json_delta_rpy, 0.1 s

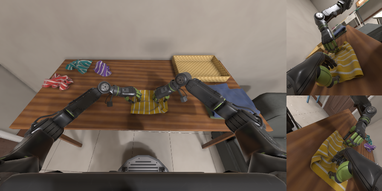R 492 -118 785, 13 -9 -99, -6 99 -10, 30, tips 15 24 124, 21 69 125, 4 70 125, -12 70 122, -28 72 109. L 494 50 787, 6 -34 -94, -19 92 -35, 30, tips 15 -24 124, 21 -69 125, 4 -70 125, -12 -70 121, -28 -72 109. Base. Head 0 52. Camera 98 0 1351, 62 0 -79, 0 -100 0

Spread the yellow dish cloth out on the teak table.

{"right": {"position": {"x": 0.3, "y": -0.4, "z": 3.5}, "rotation": {"roll": 0.2, "pitch": 0.3, "yaw": -0.2}}, "left": {"position": {"x": 0.5, "y": 0.1, "z": 3.4}, "rotation": {"roll": 0.2, "pitch": 0.0, "yaw": 0.3}, "grip": 0.31}}
